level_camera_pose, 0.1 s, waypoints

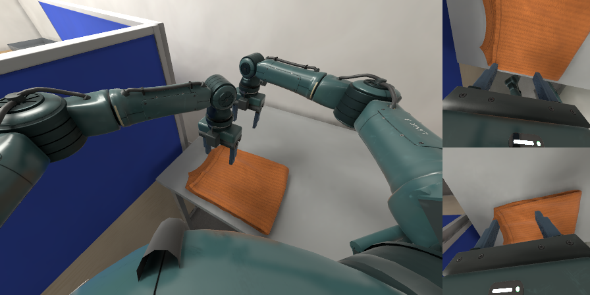R 93 390 522, 0 100 1, 86 1 -51, 76. L -4 382 338, 0 100 1, 86 1 -51, 75. Base. Head -15 46. Camera 565, 0 72 70, 100 0 0
R523597380500600501586501449076 L499595334500600501586501449075 B500500500 E500500

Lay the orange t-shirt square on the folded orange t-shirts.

R523597380500600502586501450076 L499595334500600501586501450075 B507507521 E503500
